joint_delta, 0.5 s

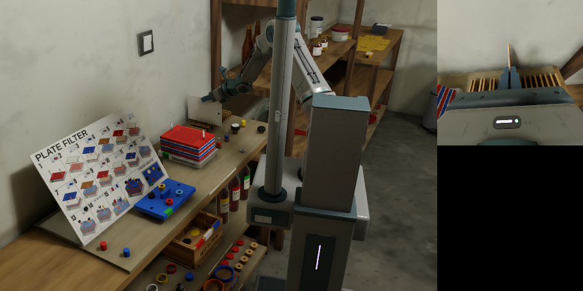R joints -38 45 2 97 -62 -33 38, 535 526 152, 24 83 -49, 96 -28 0, 3. Torso joints 528. Base. Camera -1087 78 833, 85 20 -48, 23 -97 0

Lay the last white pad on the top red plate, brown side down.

R529393520533376499684498 B500500500
